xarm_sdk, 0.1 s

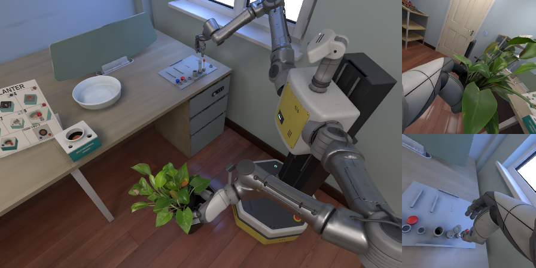R 421 -716 912, 0 0 -100, 31 -95 0, 42, tips 14 22 134, 25 80 135, 7 80 135, -11 43 72. L 619 334 982, 78 -45 -43, -50 -87 0, 71, tips 12 -8 133, 25 -100 137, 8 -92 135, -11 -47 60. Base. Camera 610 656 1681, -10 -65 -75, -99 13 1
right.set_servo_cartesian([421.0, -716.4, 911.7, -179.9, -0.1, 17.8])
right.set_gripper_position(341)
right.move_thumb(13.9, 21.8, 133.9)
right.move_index(25.5, 79.6, 135.4)
right.move_middle(6.8, 79.5, 135.2)
right.move_ring(-10.7, 43.3, 71.5)
left.set_servo_cartesian([619.0, 334.3, 981.8, 179.9, -64.3, -29.7])
left.set_gripper_position(586)
left.move_thumb(11.7, -8.3, 133.5)
left.move_index(24.9, -99.9, 137.3)
left.move_middle(7.6, -92.0, 135.2)
left.move_ring(-10.7, -47.0, 60.2)
base.move(0.0, 0.0, 0.0)

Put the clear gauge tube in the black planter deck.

right.set_servo_cartesian([421.3, -716.0, 888.7, -179.8, -0.1, 17.8])
right.set_gripper_position(340)
right.move_thumb(14.0, 21.6, 133.9)
right.move_index(25.5, 79.7, 135.4)
right.move_middle(6.7, 78.8, 135.3)
right.move_ring(-10.7, 43.4, 72.0)
left.set_servo_cartesian([618.9, 334.2, 982.3, 180.1, -64.3, -29.9])
left.set_gripper_position(459)
left.move_thumb(5.7, -24.3, 132.6)
left.move_index(24.9, -99.8, 137.3)
left.move_middle(8.1, -78.1, 133.2)
